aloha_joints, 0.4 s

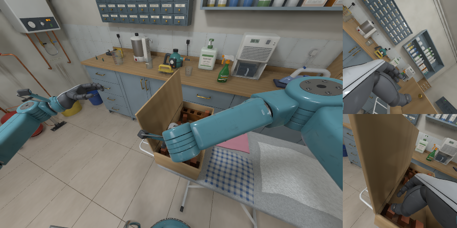R joints 99 9 -103 121 48 -87 140, 396 58 1001, 4 36 -93, 96 -26 -6, 12, tips 15 28 124, 15 66 125, 7 43 73. L joints 24 58 -6 78 150 -60 9, 509 356 1147, -3 -99 13, -100 3 0, 47, tips 15 -16 124, 21 -78 126, 4 -78 125. Torso joints 335. Base. Head 6 43. Camera 141 9 1396, 73 7 -68, 10 -99 0
[0.427, 1.011, -0.108, 1.370, 2.618, -1.054, 0.158, 0.49, 0.015, -0.016, 0.124, 0.021, -0.078, 0.126, 0.004, -0.078, 0.125, 1.736, 0.157, -1.802, 2.117, 0.841, -1.511, 2.449, 0.12, 0.015, 0.028, 0.124, 0.015, 0.066, 0.125, 0.007, 0.043, 0.073, 0.335, 0.000, 0.000, 0.000, 0.101, 0.752]

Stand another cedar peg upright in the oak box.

[0.430, 1.008, -0.111, 1.366, 2.616, -1.055, 0.157, 0.48, 0.016, -0.016, 0.124, 0.021, -0.078, 0.125, 0.004, -0.077, 0.125, 1.749, 0.313, -1.837, 2.035, 0.785, -1.234, 2.217, 0.13, 0.015, 0.027, 0.124, 0.015, 0.066, 0.125, 0.007, 0.043, 0.073, 0.336, 0.000, 0.000, 0.000, 0.100, 0.752]
